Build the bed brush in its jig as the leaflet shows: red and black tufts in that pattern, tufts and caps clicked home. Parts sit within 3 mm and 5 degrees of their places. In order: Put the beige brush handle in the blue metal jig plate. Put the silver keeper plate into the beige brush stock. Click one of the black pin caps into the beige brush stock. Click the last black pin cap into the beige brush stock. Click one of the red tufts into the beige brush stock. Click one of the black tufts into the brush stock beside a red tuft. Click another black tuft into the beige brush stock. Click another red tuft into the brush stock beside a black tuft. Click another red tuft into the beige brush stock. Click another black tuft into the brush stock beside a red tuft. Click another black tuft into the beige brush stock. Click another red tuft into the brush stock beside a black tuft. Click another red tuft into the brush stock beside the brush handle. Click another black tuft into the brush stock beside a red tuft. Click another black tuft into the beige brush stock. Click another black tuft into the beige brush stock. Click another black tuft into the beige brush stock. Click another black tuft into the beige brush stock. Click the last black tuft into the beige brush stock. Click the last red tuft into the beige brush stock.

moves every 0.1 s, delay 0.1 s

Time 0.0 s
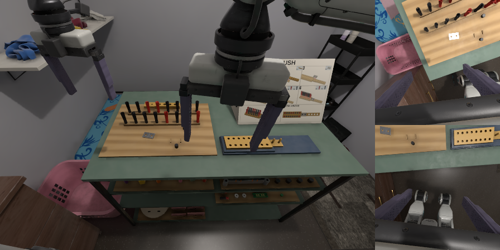C545 R516566303500600500598500479128e586510279 L426569352500600500598500479128e390501286 E511545

hold
B500500503
B500500511
B500500522
R499500500 B500500532
L498500499 B500500542
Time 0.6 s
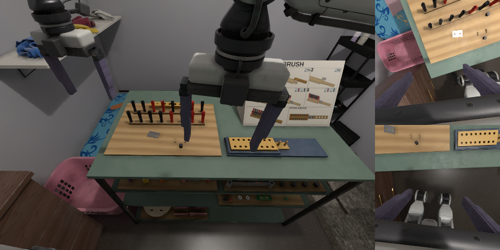C545 R516566303500600500598500479128e586510279 L426569352500600500598500479128e390501286 E511545

B500500551
B500500559
R499500500 B500500565
B500500570
B500500574
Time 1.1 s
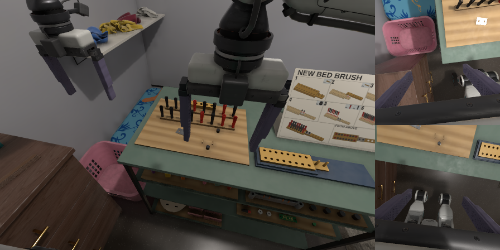C545 R516566303500600500598500479128e586510279 L425569352500600500598500480128e390501286 E511545

L499500500 B500500577
B500500578
B500500577
B500500574
B500500570
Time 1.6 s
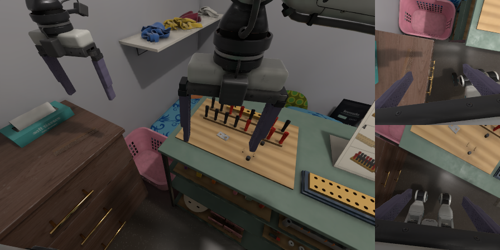C545 R516566303500600500598500479128e588510276 L425569352500600500598500479128e392501289 E511545

B500500565
B500500559
L501500500 B500500552
B500500543
R501500500 L501500500 B500500533
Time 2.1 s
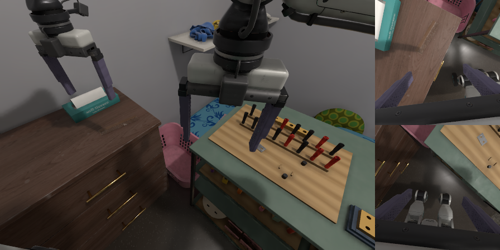C545 R516566303500600500598500479128e587510277 L425569352500600500598500480128e391501287 E511545

L501500500 B500500522
B500500511
R501500500 L502500501 B504500505
B516500506
B532500512
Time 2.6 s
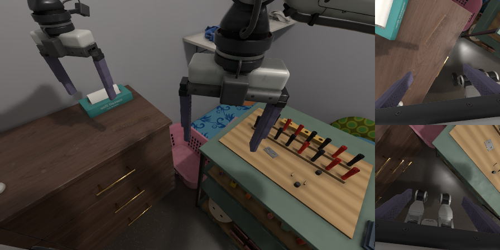C545 R516566303500600501598500479128e586510278 L426569353500600501598500479128e390501286 E511545

B545501518
B550501521
B548501520
B539501516
B525500510
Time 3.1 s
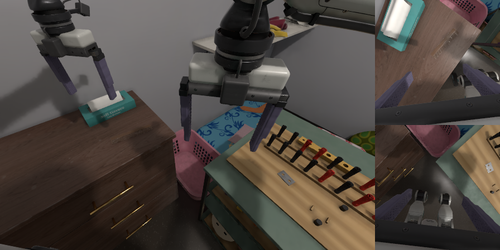C545 R516566303500600500598500479128e586510276 L426569352500600500598500480128e390501284 E511545

L499499498
hold
hold
hold
hold
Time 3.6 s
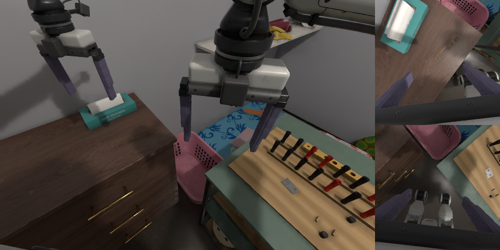C545 R516566303500600500598500479128e586510279 L426569352500600500598500479128e390501286 E511545

hold
hold
E497500
E480498
E451495
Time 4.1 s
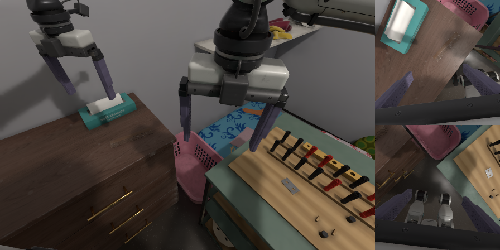C545 R516566303500600500598500480128e586510279 L425569352500600500598500480128e390501285 E511545

E418491
E388488
E367486
E356485
E358486
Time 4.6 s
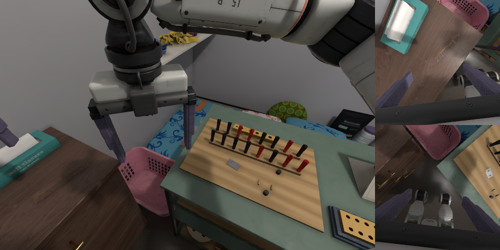C542 R476567301500600500595500532128e549511316 L373570298500600500595500532128e377502222 E481542

E372487
E397489
E431493
hold
hold
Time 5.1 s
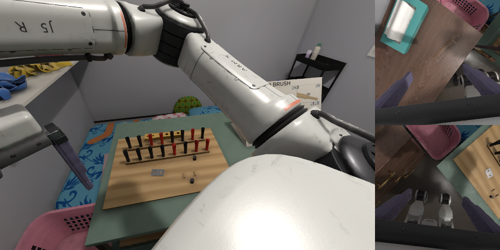C538 R439569276500600500561500580128e492512329 L356571215500600500560500580128e401503155 E447538

hold
hold
hold
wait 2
R503504516500509500460
R506509534500518500460
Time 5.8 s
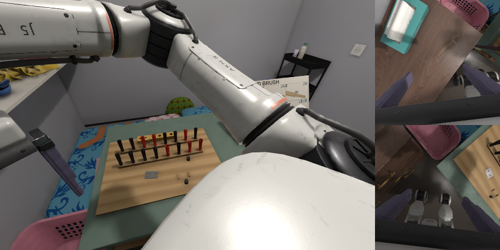C538 R438569275500600500560500580128e489512329 L357571211500600500558500581128e404503152 E445538

R510514550500526500460
R512517560500532500500
R512517564500535500460
R512517565500535500460e541510522
R512518566501535499475e538508517
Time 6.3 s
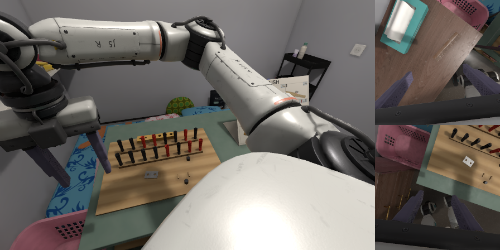C538 R444577305499600499594501535061e506518342 L357571211500600500558500581128e403503152 E445538

R513517566501535499500
R513517565501535500500
R512518565501535500500
R512518565501535500500
R512518565501535500500
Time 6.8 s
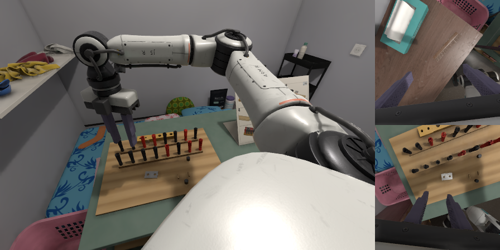C538 R451587342500600500595500468046e525524350 L357571211500600500558500582128e403503152 E445538

R512517565501535500500
R512517565501535500500e506505501
R512519565501534500500
R511522564501533500500
R509532557501531500500
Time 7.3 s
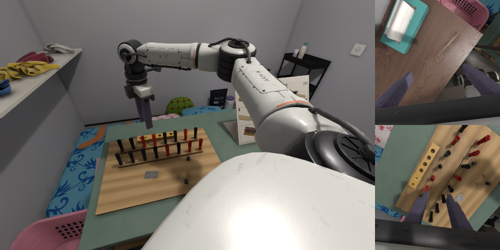C538 R459597378500600499554499416046e529529351 L357571211500600500558500582128e404503152 E445538

R508541549501526500500
R505545533502517500500
R501543518502509501500
R499533508501504501500
R498522502
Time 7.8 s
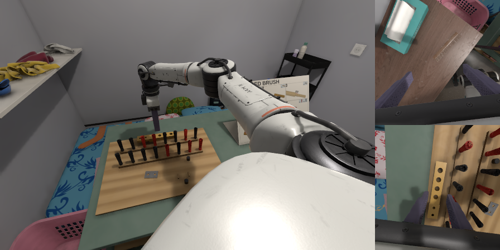C538 R463619397500600499521499402046e521540350 L357571211500600500558500581128e404503152 E445538

R498511500
hold
hold
hold
R499511499
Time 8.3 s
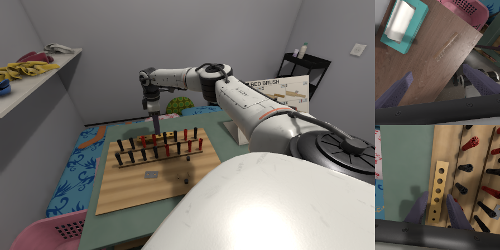C538 R463623398500600500521500402046e519543350 L357571211500600500558500582128e404503152 E445538

R500523498
R500526499
R500521500
R500515500
R500509500
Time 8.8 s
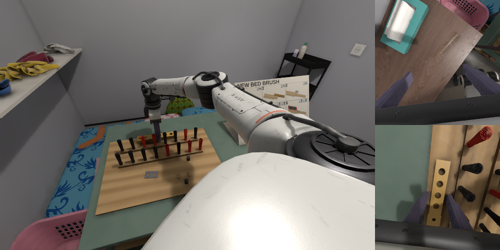C538 R463634397500600500521500402046e517548349 L357571211500600500558500581128e404503152 E445538

R500504500
hold
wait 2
R500500500500500500460
R500500500500500500460
R500500500500500500460
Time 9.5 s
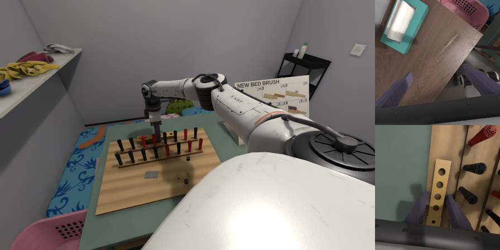C538 R463636397500600500521500402046e517549349 L357571211500600500558500581128e404503152 E445538

hold
R500500500500500500468
hold
R500494500
R500483500
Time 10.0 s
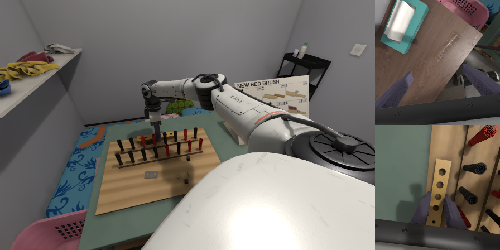C538 R463636397500600500521500402031e517549349 L357571211500600500558500582128e404503152 E445538

R502466500
R506451498
R516449497
R529461495e538478505
R542478492e550485503
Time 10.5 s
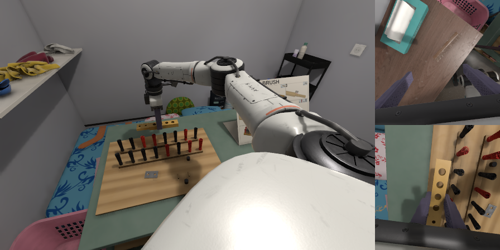C538 R468614396500600501521501402031e526539351 L357571211500600500558500581128e404503152 E445538

R555492489
R563500487
R565502487
R565502488499499499500
R565502488
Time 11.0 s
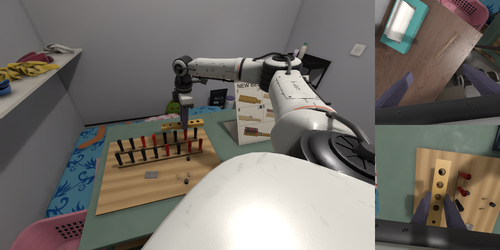C538 R499611390499600501521501402031e559537349 L357571211500600500558500581128e403503152 E445538

R566502487
R566502487
R565502487
R564501488e541511464
R564501488e537512462
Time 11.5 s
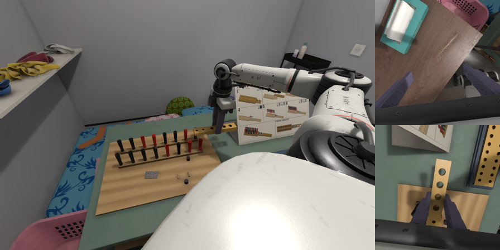C538 R535612383500600500522500402031e588541333 L357571211500600500558500582128e403503152 E445538

R564502488500499500500e532511461
R564502488e528509460
R565502487e523507462
R565502488e519504464
R564502488e515501468
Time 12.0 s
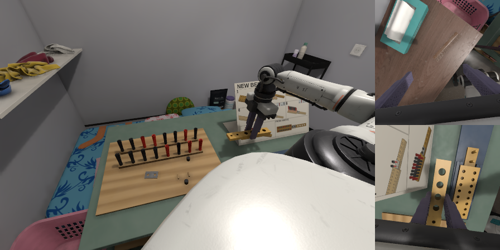C538 R568613376499600501523501403031e606547311 L357572211500600500558500582128e403503152 E445538

R564504488e512499471
R564507488500499499500e509502474
R558510489e506503480
R548515491e504503485
R533518494e502503492
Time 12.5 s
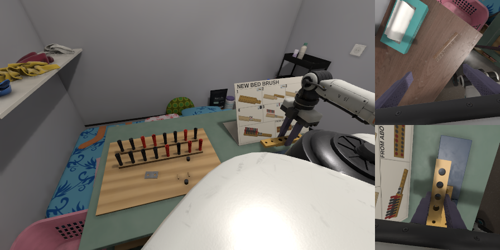C538 R605618369499600500523500403031e612549295 L357572211500600500558500581128e403503152 E445538

R516518497e500506498
R504512499e500503500
R500505500e500501500
hold
hold
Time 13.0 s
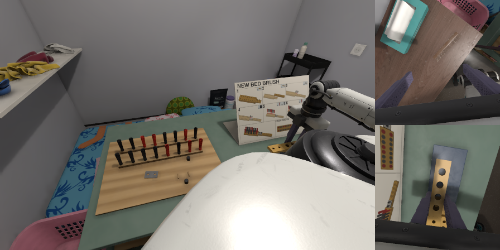C538 R611624368500600500524500403031e612550292 L357571211500600500558500581128e404503152 E445538

hold
R506501499
R512502497
R517502495
R519503495
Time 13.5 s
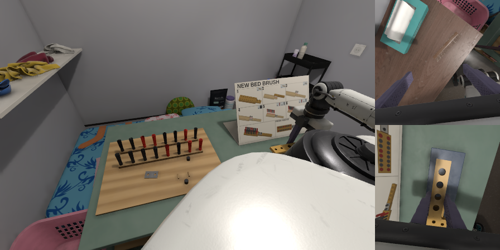C538 R615624367500600500524500403031e612550292 L357571211500600500558500581128e403503152 E445538

R514506497
R507509498
R502508499
R501505500
R500506500
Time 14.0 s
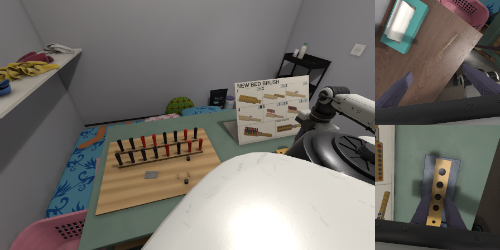C538 R620628365500600500523500403031e613551291 L357571211500600500558500582128e403503152 E445538

R500508500500499500500e499506501
R500509501e498508501
R500510500
R500510500
R500508500
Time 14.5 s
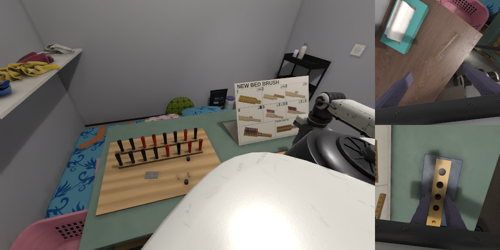C538 R620634365500600500524500403031e612554291 L357572211500600500558500582128e403503152 E445538

R500505500
R500503500
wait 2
R499501500500500500515
hold
R500500500
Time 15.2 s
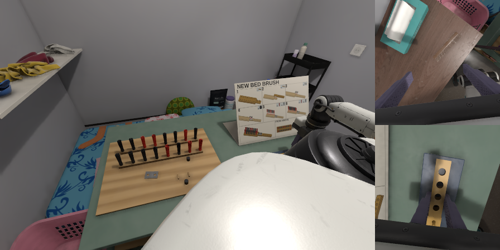C538 R620636365500600500524500403031e612555292 L357572211500600500558500582128e403503152 E445538

hold
hold
hold
R500498500
R500489500
R496478499
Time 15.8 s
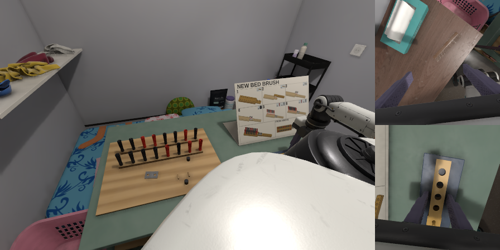C538 R620635365500600500524500403046e612555292 L357572211500600500558500582128e403503152 E445538

R482471497500501500500
R465470495500502500500e503492493
R449476493500502500500e502497493
R439484491499503500500e501497498
R434490490499503500500e499499506
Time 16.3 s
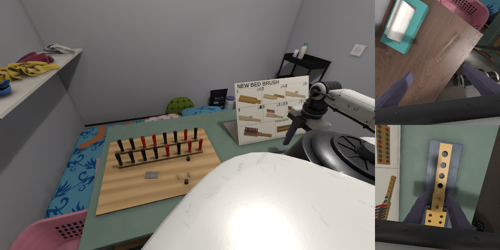C538 R606621363500600501522501402046e613550288 L357572211500600500558500582128e403503152 E445538

R432494490499502501500e497501513
R431497490500503501500e495502519
R431499490500503501500e493502525
R432500490499503501500e490502532
R432501490499503501500e485501539
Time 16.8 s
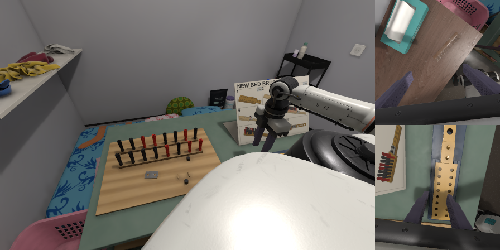C538 R569618358501600501517501401046e611550296 L357571211500600500558500582128e403503152 E445538

R431502490499503501500e480498545
R431503490500502501500e474493549
R431503490500502501500e469491550
R432502490500503501500
R432502491500503501500
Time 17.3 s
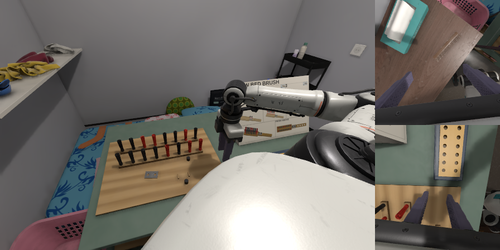C538 R531619353501600500511500401046e599547322 L357571211500600500558500582128e404503152 E445538

R431503491500503501500
R431503490499503502500
R431503490500503502500
R431504491500503501500
R433505491500502501500e431489518
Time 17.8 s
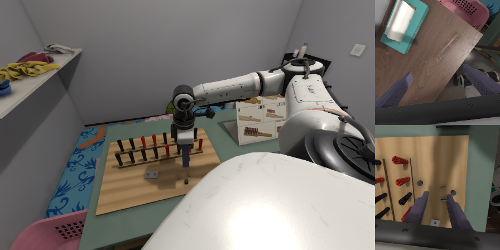C538 R494620347501600500506500400046e566538347 L357571211500600500558500582128e403503152 E445538

R439508492500502502500e438493510
R449510494500502502500e449498504
R466512496e463502500
R481513499500501501500
R492507501
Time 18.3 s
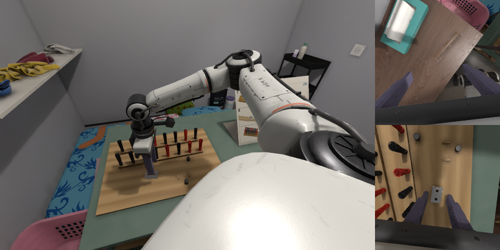C538 R465625343501600500502500400046e535534352 L357571211500600500558500582128e404503152 E445538

hold
hold
hold
R500512501
R500523501
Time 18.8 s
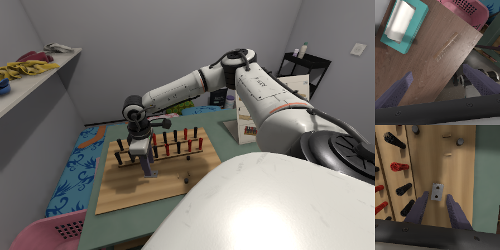C538 R463626343500600500501500400046e533534352 L357570211500600500558500581128e404503152 E445538

R499523500
R499516500
R500510500
R500506500
hold
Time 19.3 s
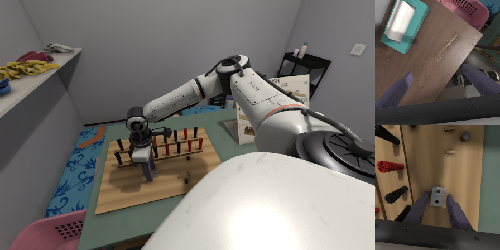C538 R462635343500600500501500400046e531538352 L357570211500600500558500581128e404503152 E445538

hold
R500500500500499500460
R500500500500499500460
R500500500500500500460
hold
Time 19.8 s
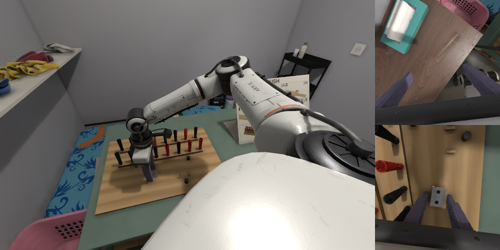C538 R463636343500600500502500400046e531539352 L357570211500600500558500581128e404503152 E445538

hold
R500500500500500500468
R501499500
R504492501
R510485502
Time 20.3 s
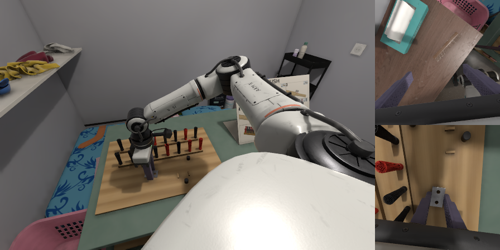C538 R463635343500600500502500400031e531538352 L357570211500600500558500582128e404503152 E445538

R527483503500499500500
R545483506500498500500
R558486508500497500500
R563489508500497499500
R565491508500497499500
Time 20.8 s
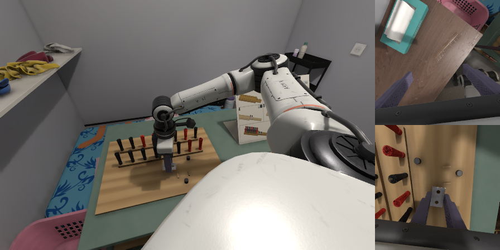C538 R485627346499600501505501400031e553537351 L357570211500600500558500581128e404503152 E445538

R565492509499497499500
R565492509499497499500
R566493509500497499500e558517456
R566494509500497499500e552519451
R566494509500496498500e543516450
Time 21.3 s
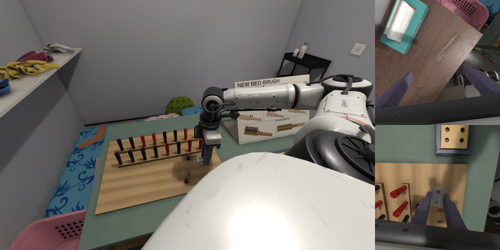C538 R521622351499600500511500401031e590544332 L357570211500600500558500582128e404503152 E445538

R566494509500496498500e535512450
R566495509500497499500e529508450
R567495510500497499500e523505453
R567494510500497499500e517503458
R566495510500497499500e512500465
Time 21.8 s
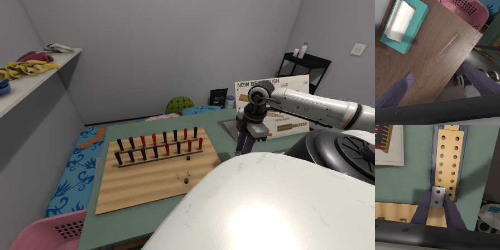C538 R557619355499600500517500402031e609550303 L357570211500600500558500582128e404503152 E445538

R566496509500497499500e509495471
R565498509500497499500e506495478
R563500509501497498500e504498482
R555504508501498498500e502500489
R543508506500498499500
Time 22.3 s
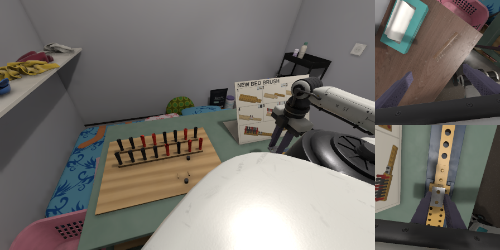C538 R592618359499600500523500403031e613550288 L357570211500600500558500582128e404503152 E445538

R525512504
R510514503
R502509502
hold
R500500500
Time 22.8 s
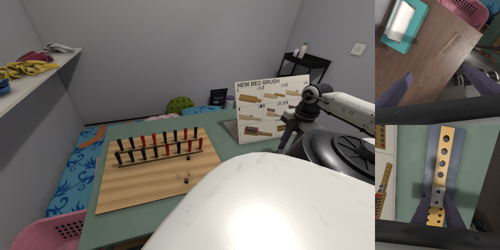C538 R601624361500600500524500403031e613550287 L357570211500600500558500582128e404503152 E445538

hold
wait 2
R500503500
R500507500500501500500
R500509501
R500509501
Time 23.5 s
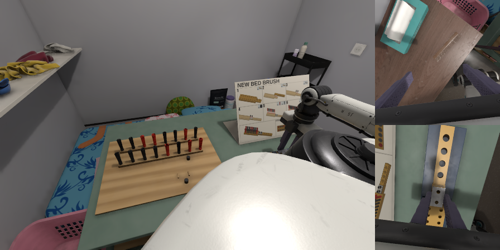C538 R601626361500600500523500403031e613551287 L357570211500600500558500581128e404503152 E445538

R500508500
R500507500e499506499
R500506500
R500504500
hold
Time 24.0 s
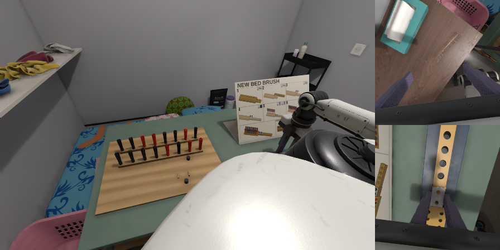C538 R601630361500600500523500403031e613553287 L357570211500600500558500581128e404503152 E445538

hold
R500500500500500500510
R500500500500500500506
hold
hold
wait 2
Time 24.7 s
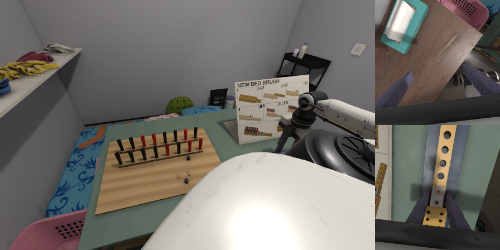C538 R601630361500600500523500403037e613553287 L357570211500600500558500582128e404503152 E445538

R499498500
R498486500500501500500
R494474500500503500500
R478469500500510500500e501493502
R460471500500517500500e499497509
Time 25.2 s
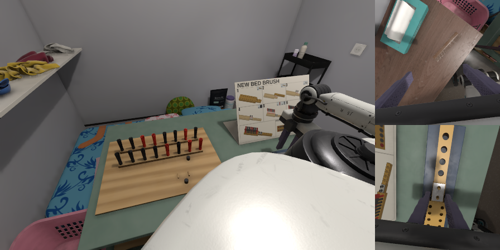C538 R599623361500600500519500402037e613551287 L357570211500600500558500582128e404503152 E445538

R445481501500524500500e496499519
R435493501499529500500e493501528
R431500501499531500500e490504534
R431503501500531501500e486503538
R431503501500531501500e483500541
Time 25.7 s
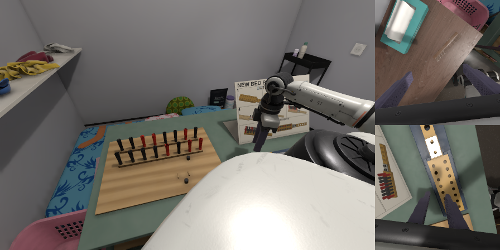C538 R566616362501600500470500405037e610550299 L357570211500600500558500582128e404503152 E445538

R431503501500531501500e478496545
R431504501500531501500e471494548
R431504501500531501500
R431505501501531501500
R433507501500531501500
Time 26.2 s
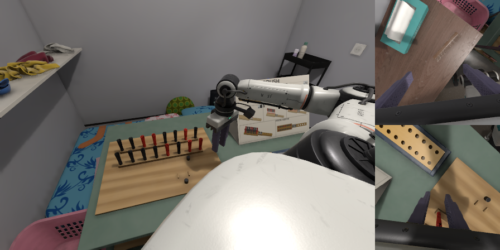C538 R527618362501600500422501437037e596547325 L357570211500600500558500581128e404503152 E445538

R440509501500528501500
R450510501500523501500
R466512501500516501500
R482513500500509501500
R493508501
